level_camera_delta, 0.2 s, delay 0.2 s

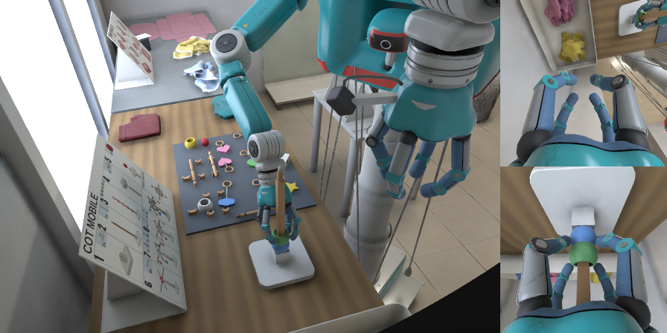R 35 666 576, 11 85 -51, 82 -37 -44, 52, tips 0 -33 123, 33 0 123, 0 33 123, -33 0 123. L 165 276 313, 0 100 0, -73 0 68, 30, tips 0 22 123, 22 0 123, 0 -22 123, -22 0 123. Base. Camera 771, -4 62 78, 100 6 0

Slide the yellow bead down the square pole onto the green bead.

R494472525t500500500i500500500m500500500r500500500 L500500500500500500501i500500500m500500500r500500500 B500500500
